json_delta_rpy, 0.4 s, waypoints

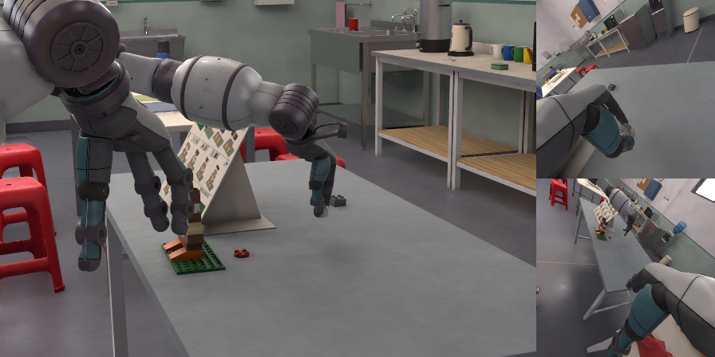R 385 -539 294, 1 0 -100, 66 75 1, 119, tips 21 -14 152, 30 130 154, 6 130 155. L 892 294 79, 1 1 -100, -56 -83 -2, 12, tips 21 -36 153, 23 -82 154, 9 -55 82. Base. Camera 278 -1437 554, 27 94 -22, 96 -28 -2

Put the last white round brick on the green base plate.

{"right": {"position": {"x": 0.1, "y": -0.3, "z": 0.3}, "rotation": {"roll": -0.1, "pitch": 0.0, "yaw": 0.0}, "thumb": {"thumb_x": 0.0, "thumb_y": 0.1, "thumb_z": 0.0}, "index": {"index_x": 0.0, "index_y": -0.1, "index_z": 0.0}, "middle": {"middle_x": -0.1, "middle_y": 0.0, "middle_z": 0.0}}, "left": {"position": {"x": -99.2, "y": -71.9, "z": 2.8}, "rotation": {"roll": -0.8, "pitch": 0.7, "yaw": -22.0}, "grip": 0.00, "thumb": {"thumb_x": 2.2, "thumb_y": -17.9, "thumb_z": -5.0}, "index": {"index_x": 1.9, "index_y": 17.8, "index_z": -5.0}, "middle": {"middle_x": 0.0, "middle_y": -1.0, "middle_z": -3.3}}, "base": {"forward": 0.1, "left": 0.1, "turn_left": 0.0}}
